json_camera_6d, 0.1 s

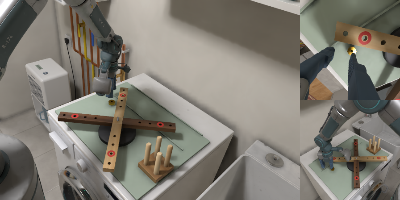R -181 -26 1090, -11 79 60, -9 60 -80, 43. Camera 716, 10 -79 -60
{"arm": {"position": [-0.181, -0.026, 1.090], "rotation": [0.990, 0.142, -0.011, -0.095, 0.595, -0.798], "gripper": 0.043}}

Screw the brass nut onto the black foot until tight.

{"arm": {"position": [-0.172, -0.012, 1.076], "rotation": [0.993, 0.112, 0.028, -0.045, 0.600, -0.799], "gripper": 0.043}}
